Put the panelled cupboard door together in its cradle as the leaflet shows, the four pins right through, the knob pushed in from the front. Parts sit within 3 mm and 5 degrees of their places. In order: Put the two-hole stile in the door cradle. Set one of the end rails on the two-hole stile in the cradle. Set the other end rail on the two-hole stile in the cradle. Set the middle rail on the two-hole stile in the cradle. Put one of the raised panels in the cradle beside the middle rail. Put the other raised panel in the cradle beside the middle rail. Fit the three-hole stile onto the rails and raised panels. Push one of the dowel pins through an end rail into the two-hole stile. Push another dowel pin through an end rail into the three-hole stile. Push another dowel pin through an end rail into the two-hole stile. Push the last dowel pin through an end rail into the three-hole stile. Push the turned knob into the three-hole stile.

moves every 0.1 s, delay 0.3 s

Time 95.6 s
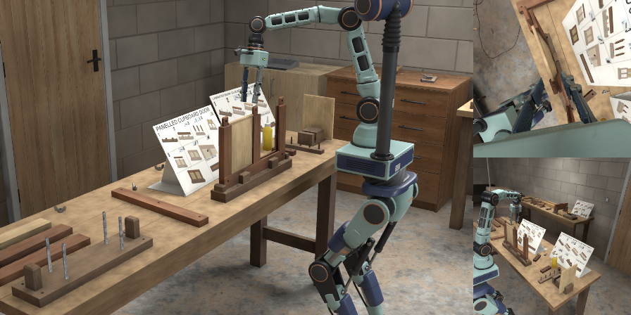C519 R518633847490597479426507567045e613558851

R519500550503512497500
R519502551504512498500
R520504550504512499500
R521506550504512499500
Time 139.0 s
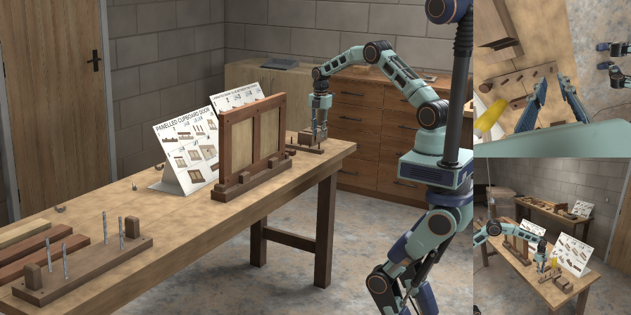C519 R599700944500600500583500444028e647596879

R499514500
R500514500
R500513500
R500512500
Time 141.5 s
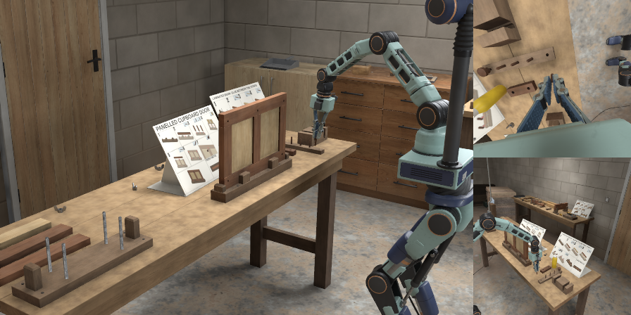C519 R594699928485599507583517447006e653579866

R478502450506500511500
R478502451506499511500
R477503451506499512500
R476503451507499512500
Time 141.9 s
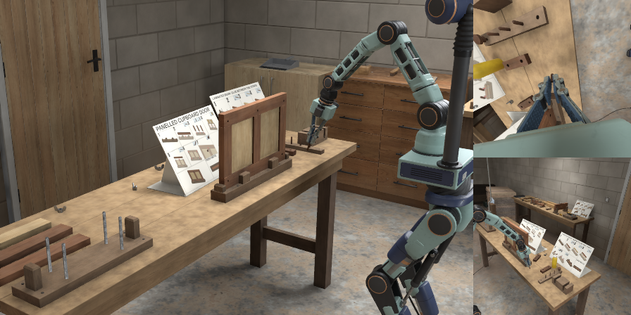C519 R585699906469593517579536450006e655571853

R475502451507500511500
R475502451507500511500
R475503452508500512500
R474504451508500512500e473510469
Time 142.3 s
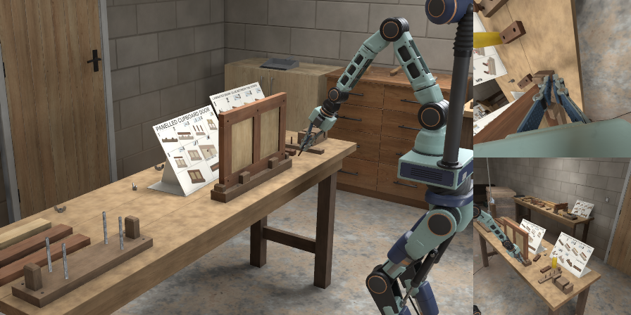C519 R575700884453584526571554455006e652568842

R474503451508501512500
R474503452508501512500
R475504452508500511500
R474504452508500511500
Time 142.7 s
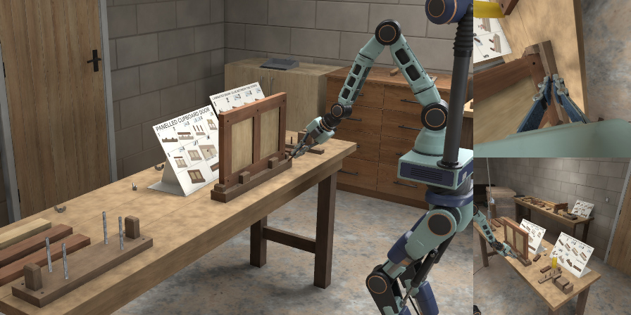C519 R565701862439571535560570462006e641572828

R473503451508501511500
R473503452508501511500
R473504452508500512500
R473504453508500512500
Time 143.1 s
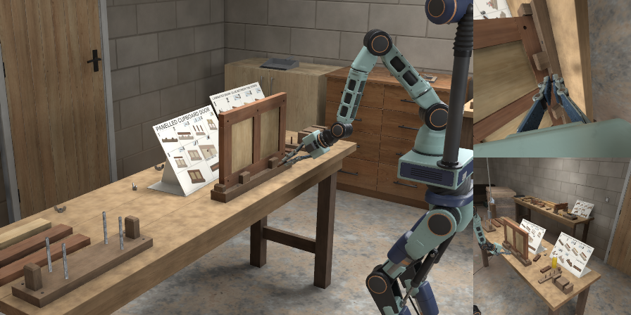C519 R554703842429555544547583471006e628582814

R472504453508500512500e482538460
R471504455508500512500e486540461
R468505456507500512500
R467505458507500512500
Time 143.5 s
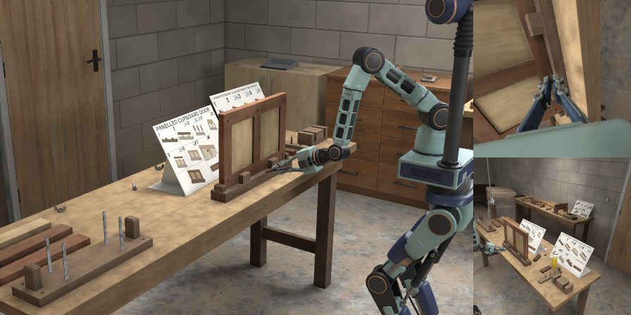C519 R542705821422537550531593481006e619597797

R466505460508500512500
R467505463508500512500
R471504472506500509500
R477502482504499507500
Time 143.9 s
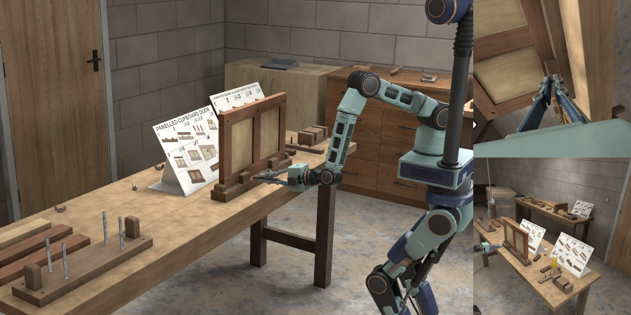C519 R529707802418516554514599492006e615618782

R487501491
R495500498
hold
R499499501500500500500
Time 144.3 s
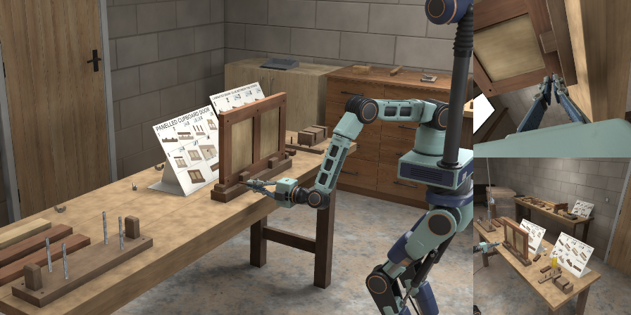C519 R518709790417501556501600500006e614633777

hold
hold
R496501503
R491501505
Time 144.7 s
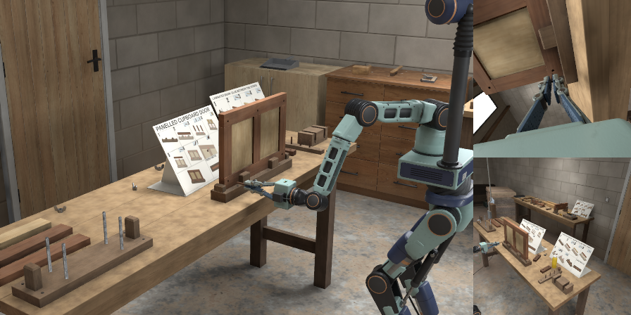C519 R517709790417500555501600500006e614633777

R489501506
R489501506501500500500
R490501506
R491501506
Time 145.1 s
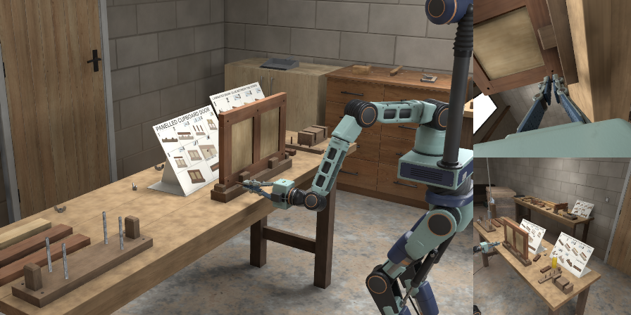C519 R515709792417500556500600500006e613635778

R494500503500500500500
hold
hold
hold
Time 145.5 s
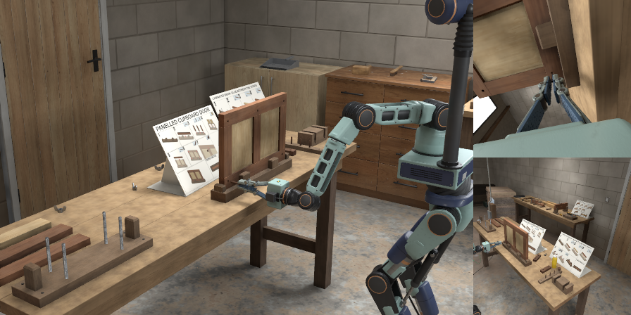C519 R510709794417500556500600501006e612637780

R498499502
R496499503
R495500503
R496500503
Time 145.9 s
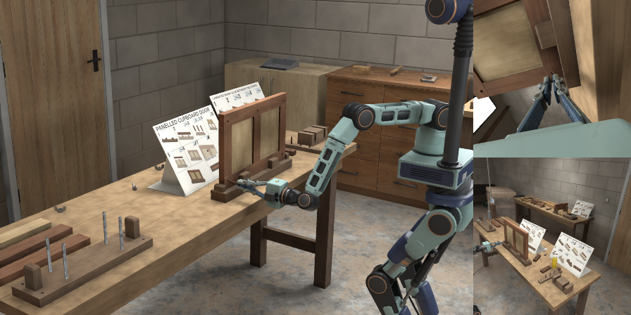C519 R510709794417500556500600501006e612637780

R495500504
R493500505
R492500506
R491500507
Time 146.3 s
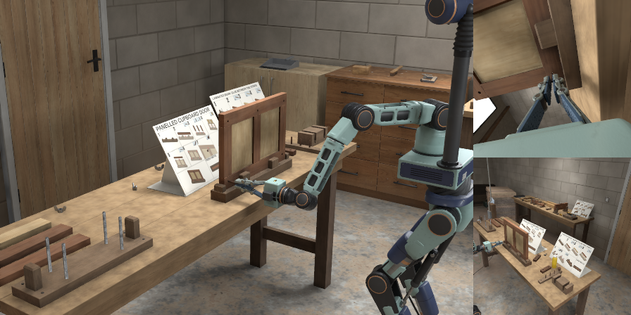C519 R508709796417500556501600501006e611638781

R491500507
R491500506
R491500506
R491500506
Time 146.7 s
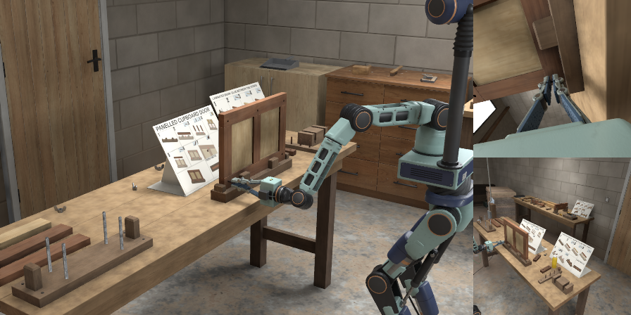C519 R504709798417500556500600501006e610640783

R494500504
R498500501500499500500
hold
hold
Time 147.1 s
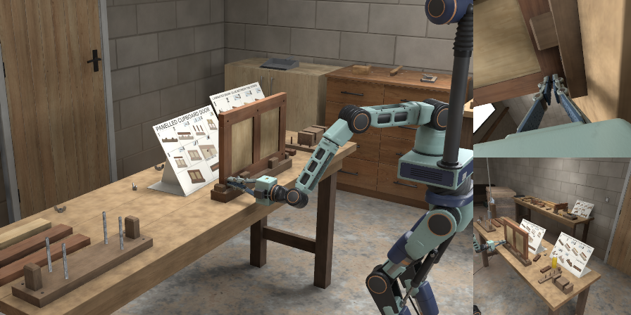C519 R501709801417500556500600501006e609641784

R499500501500500500513
hold
hold
hold
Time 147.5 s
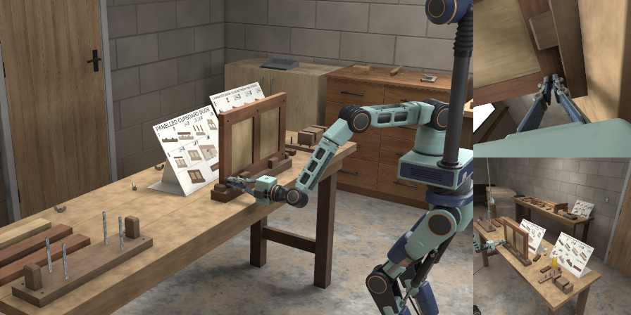C519 R501709801417500555501600501008e609641784

R501499500
R510499493
R521497485500500500508
R527488480
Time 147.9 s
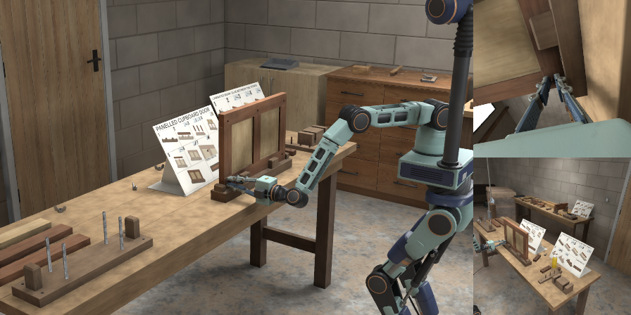C519 R501709800417500555501600501019e609640784

R528478481e511470485
R529470480
R531466478500501500500
R530463479
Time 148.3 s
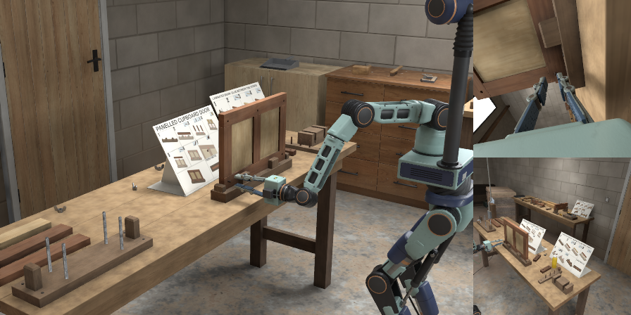C519 R511704793416500555501600501028e613631779

R528461479
R527461481
R526463481
R521470485
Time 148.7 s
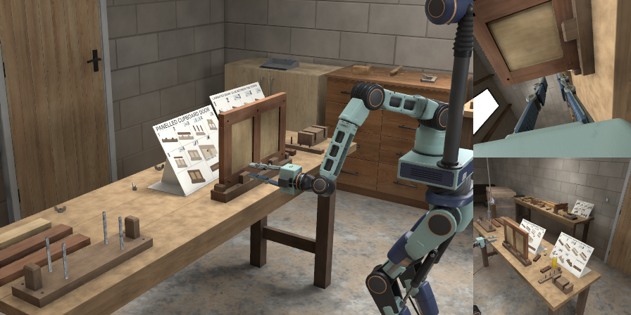C519 R524688784416500555501600501028e620614776

R515478490
R507489495
R502496498
hold
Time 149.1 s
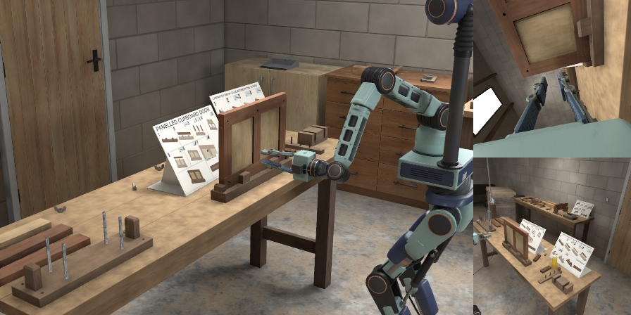C519 R534675778417500555501600501028e627602775

hold
hold
B504495500
B510487500
R500500502 B516479500
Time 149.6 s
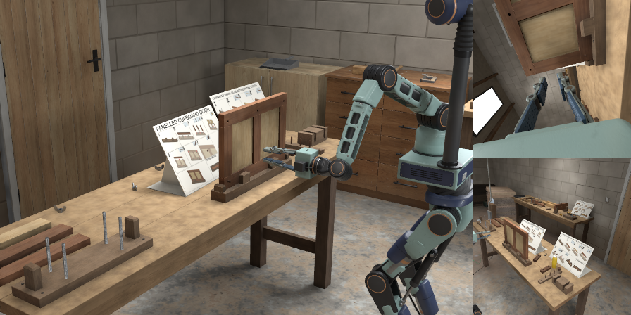C519 R534674777417500555501600501028e627602775

B519475500
B519476500
B514482500
B507491500
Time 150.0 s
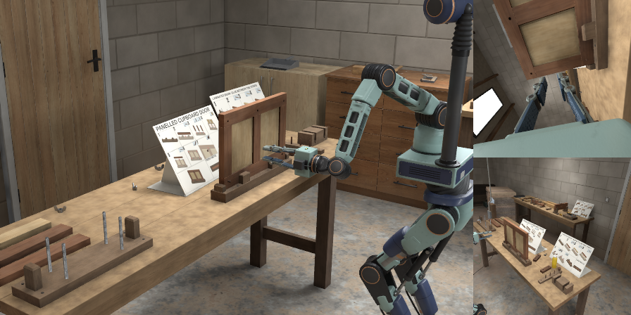C519 R534674785417500556501600501028e627602785

hold
hold
hold
hold
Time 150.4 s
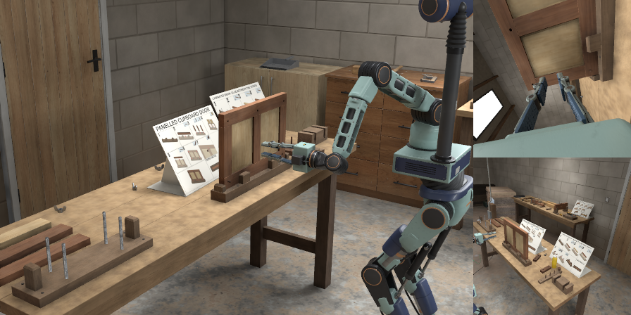C519 R533674794417500555501600501028e626602791

hold
R506502514498500497500
R512504530495499493500
R517505542493498491500
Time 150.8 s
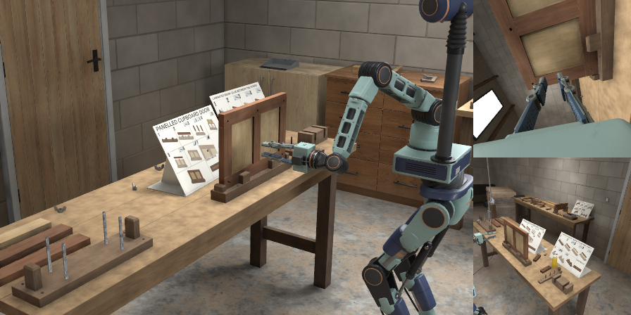C519 R534674793417500555501600501028e626602791

R519507546492498490500
R520507548491498489500
R520507548491498489500
R520507549491498489500
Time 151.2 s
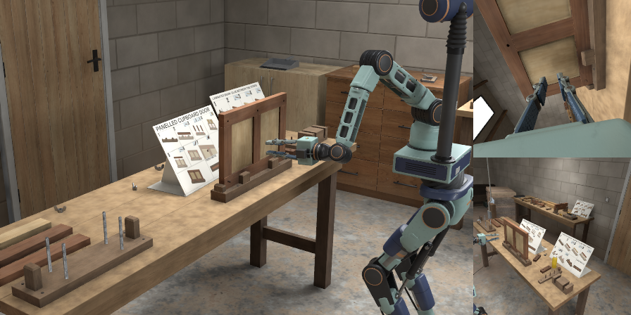C519 R540676810416515553513599492028e630589802

R520506549491498489500
R520506549491498489500
R521506549491498489500
R521506549492498489500
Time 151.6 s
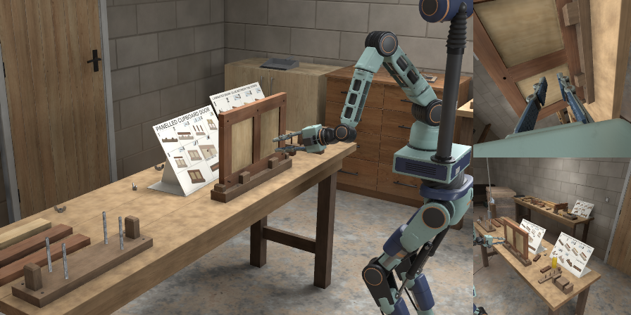C519 R549679831418536546529593480028e638575819

R521506550492498489500
R520506549492499488500
R521506550492499487500
R520505549492499487500
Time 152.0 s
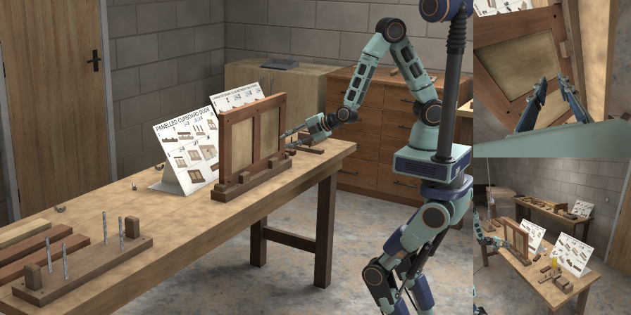C519 R557682853424554537545584470028e649566833

R520505551492499487500
R519506550493500488500
R520507550493500487500
R520506550493501487500
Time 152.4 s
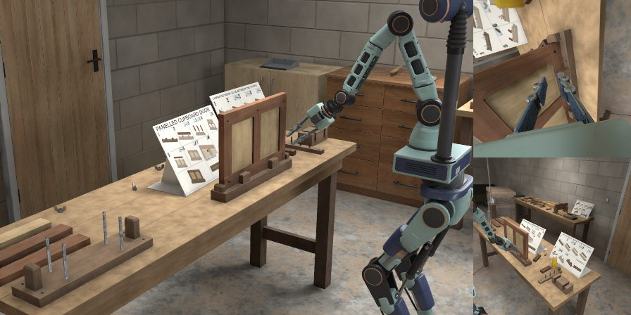C519 R566684874436571528560570461028e659562844

R519505551493501487500
R517505550493501487500
R517505552493501487500
R517505551493501487500
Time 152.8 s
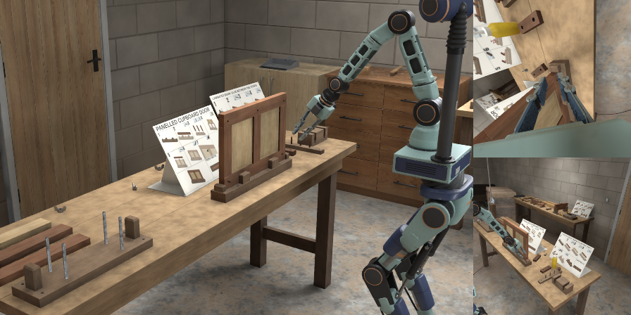C519 R574687896451585520572553455028e662563855

R516505550494501487500e486517528
R515505550494502487500
R515505551494502487500
R515506550495501487500
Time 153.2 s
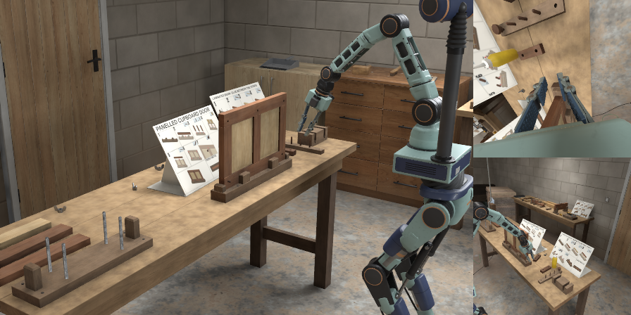C519 R580689919469594511580532449028e657569867

R515508550495501486500
R513511547496502487500
R511513540497501489500
R507517524499500493500
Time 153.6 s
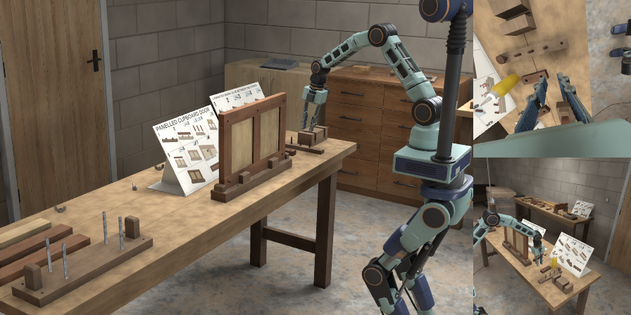C519 R587691941489599503583511446028e647582881

R502521510
R500514502
R500504500
hold
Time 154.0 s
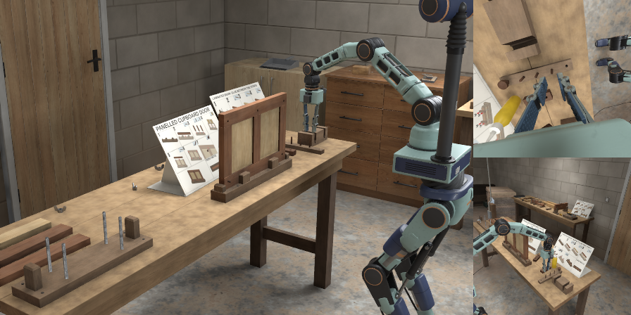C519 R590699953501600500583499445028e641595890

hold
R499507500
R500513500499501501500
R500516500
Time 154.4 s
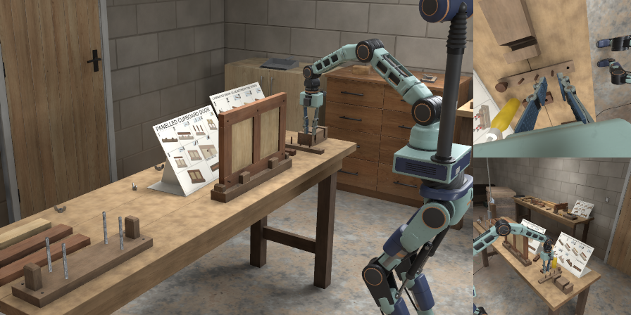C519 R590700953500600500583500445028e641595890

R501516500
R500515499
R500514500499500501500
R500509500
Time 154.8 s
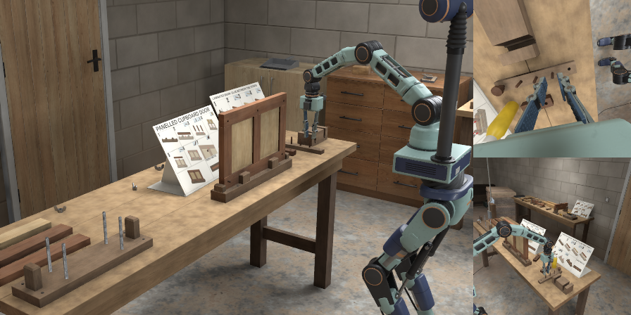C519 R590707953499600499583500444028e640598892

hold
hold
R500500500500500500472
hold
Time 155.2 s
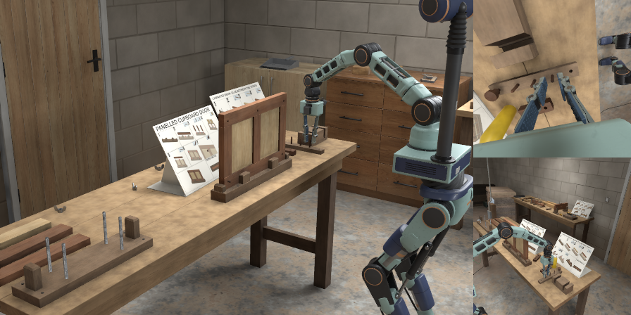C519 R590711953499600498583500444028e640600893

R500500500
hold
hold
hold
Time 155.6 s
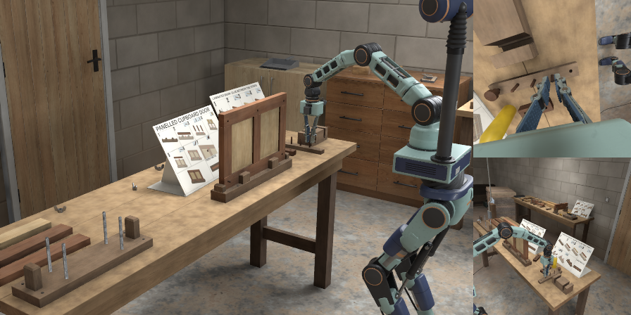C519 R590711953499600498583500444007e640600893

hold
hold
R500490500
R500479498
R498475489502500502500
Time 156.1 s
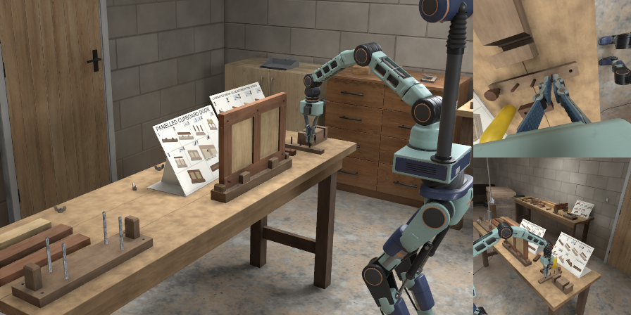C519 R590711953499600498583500444006e640600893

R495477477502499504500
R492478464503499507500
R491481455504499509500
R489486451504498510500
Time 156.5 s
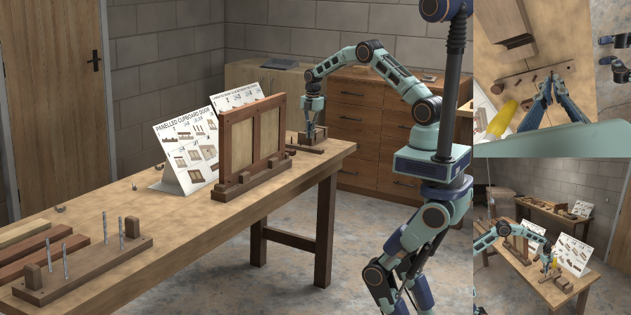C519 R589702949496600500583503444006e643591888

R487489450503498511500
R486490450503497511500
R485489450503497511500
R483488450503497511500
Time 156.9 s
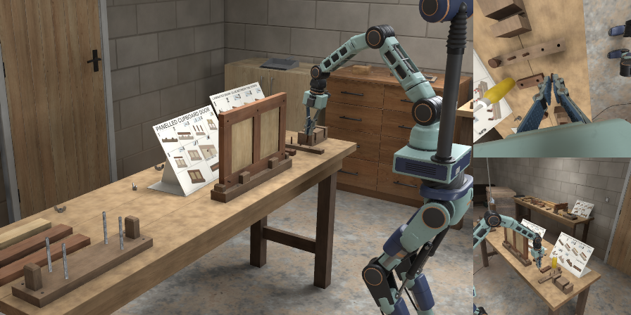C519 R585695930482598506583518447006e651575873

R482487451503497511500
R481486452503496511500
R480485453503497511500
R478484453503497511500
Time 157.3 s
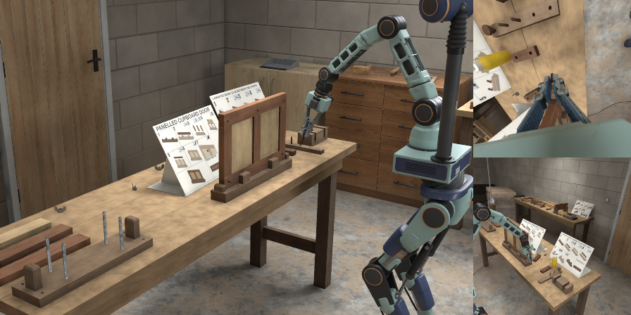C519 R579690908465593510580535452006e659566862

R477484453503497512500
R477484454504498512500
R476483455504499512500
R475483454504499512500
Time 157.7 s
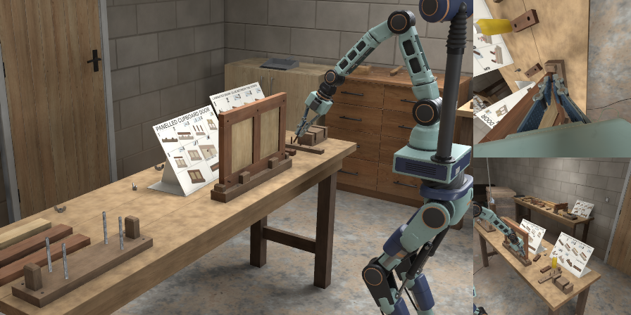C519 R570683887449585513575551458006e664561853

R475483455505499513500
R475483455505500513500
R475484455505501513500e491502476
R475484455506502513500
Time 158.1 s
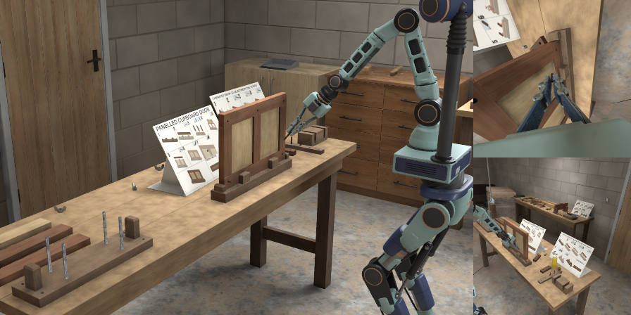C519 R560676867434573517565567462006e664560842

R475484454507502513500
R475484455507503513500
R475485454507503513500
R475485454508504512500
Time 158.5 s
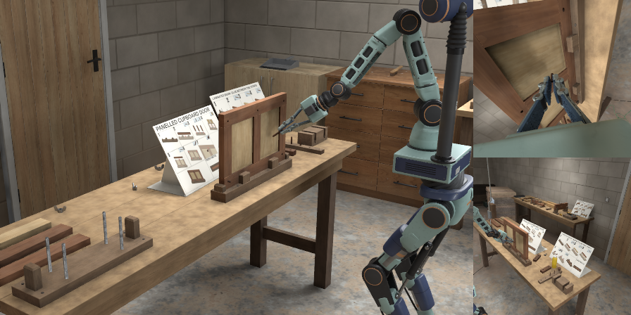C519 R550669847422558525549581468006e659561832

R475485455508505512500
R475485455508505512500
R475485455509505512500
R475485456509506511500
